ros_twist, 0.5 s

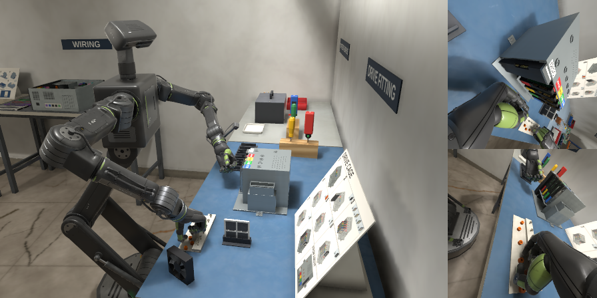R 291 -410 10, 0 0 -100, 55 84 0, 9, tips 18 30 106, 18 64 108, 6 43 74, -10 40 66, -22 39 59. L 408 -64 111, -1 -100 4, -53 4 85, 0, tips 15 -44 124, 21 -54 125, 4 -50 125, -13 -51 121, -28 -53 109. Base. Camera 457 -1319 676, -5 93 -37, 100 4 -3

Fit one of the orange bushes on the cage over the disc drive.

right_twist: {linear: {x: 0.001, y: 0.004, z: -0.019}, angular: {x: 0.00, y: 0.01, z: -0.02}}
right_gripper: {position: 0.007}
right_thumb: {thumb_x: -0.001, thumb_y: 0.005, thumb_z: -0.001}
right_index: {index_x: 0.000, index_y: -0.005, index_z: 0.000}
right_middle: {middle_x: 0.000, middle_y: 0.000, middle_z: 0.000}
right_ring: {ring_x: 0.000, ring_y: 0.000, ring_z: 0.000}
right_little: {little_x: 0.000, little_y: 0.000, little_z: 0.000}
left_twist: {linear: {x: 0.000, y: 0.000, z: 0.000}, angular: {x: 0.00, y: 0.00, z: 0.00}}
left_gripper: {position: 0.000}
left_thumb: {thumb_x: 0.000, thumb_y: -0.002, thumb_z: 0.000}
left_index: {index_x: 0.000, index_y: 0.000, index_z: 0.000}
left_middle: {middle_x: 0.000, middle_y: 0.000, middle_z: 0.000}
left_ring: {ring_x: 0.000, ring_y: 0.000, ring_z: 0.000}
left_little: {little_x: 0.000, little_y: 0.000, little_z: 0.000}
cmd_vel: {linear: {x: 0.000, y: 0.000}, angular: {z: 0.000}}
